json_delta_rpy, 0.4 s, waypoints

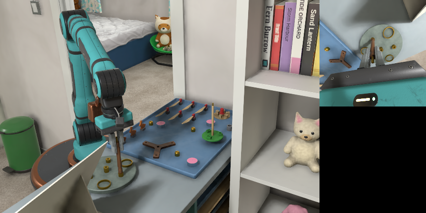R 615 -411 908, 0 0 -100, -42 -91 0, 14. Camera 1266 -1148 1494, -49 76 -42, 85 52 -6

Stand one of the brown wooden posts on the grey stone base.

{"arm": {"position": {"x": 0.7, "y": 0.6, "z": 1.5}, "rotation": {"roll": 0.1, "pitch": 0.1, "yaw": -0.9}, "grip": 0.26}}
